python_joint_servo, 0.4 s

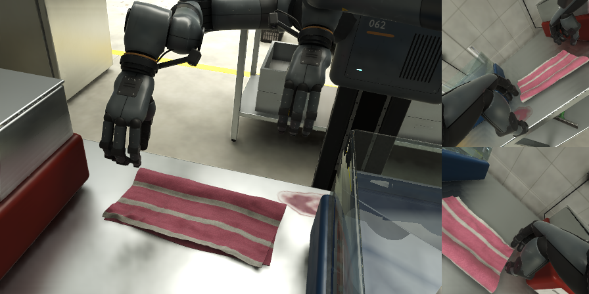R joints 9 81 0 110 72 -64 17, 572 -438 983, 3 -1 -100, 99 11 3, 34, tips 17 22 124, 26 72 125, 6 72 125, -15 72 121. L joints 106 15 -70 91 -116 98 -81, 416 -195 1027, 7 0 -100, -99 -7 -7, 59, tips 17 -9 124, 27 -84 125, 6 -85 124, -16 -85 121. Torso joints 598. Camera 1038 -145 1386, -78 -23 -58, -32 94 6
right.servo_j([0.150, 1.411, 0.000, 1.916, 1.261, -1.112, 0.304])
right.gripper.move(0.034)
right.move_thumb(0.017, 0.022, 0.124)
right.move_index(0.026, 0.072, 0.125)
right.move_middle(0.006, 0.072, 0.125)
right.move_ring(-0.015, 0.072, 0.121)
left.servo_j([1.855, 0.258, -1.230, 1.581, -2.023, 1.719, -1.420])
left.gripper.move(0.059)
left.move_thumb(0.017, -0.009, 0.124)
left.move_index(0.027, -0.084, 0.125)
left.move_middle(0.006, -0.085, 0.124)
left.move_ring(-0.016, -0.085, 0.121)
torso.move(0.598)

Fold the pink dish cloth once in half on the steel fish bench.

right.servo_j([-0.268, 1.347, 0.472, 2.130, 1.291, -1.203, 0.310])
right.move_thumb(0.017, 0.021, 0.124)
right.move_ring(-0.015, 0.073, 0.121)
left.gripper.move(0.060)
left.move_thumb(0.017, -0.008, 0.124)
left.move_index(0.027, -0.085, 0.125)
left.move_middle(0.006, -0.085, 0.125)
